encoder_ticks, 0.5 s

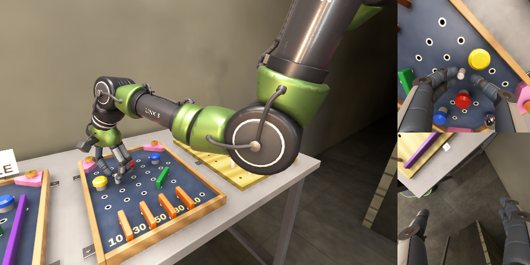R joints -14 74 3 10 -115 15, 685 -51 185, 0 0 -100, 100 0 0, 126, tips 0 -75 146, 12 74 147, -12 74 147. L joints 56 8 94 -8 -68 -166, 341 629 36, -2 -8 -100, 34 93 -9, 23, tips 0 21 146, 12 -19 147, -12 -19 147. Torso joints 723. Base. Camera -129 412 336, 93 -5 -36, -5 -100 0
1888,2884,2077,2160,741,2219,126,0,-75,146,12,74,147,-12,74,147,2690,2137,3118,1958,1279,163,23,0,21,146,12,-19,147,-12,-19,147,723,0,0,2048

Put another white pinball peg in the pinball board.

1889,2886,2074,2160,742,2219,126,0,-75,146,12,74,147,-12,74,147,2596,2041,3292,1904,1195,243,22,0,20,146,12,-19,147,-12,-19,147,723,0,0,2048
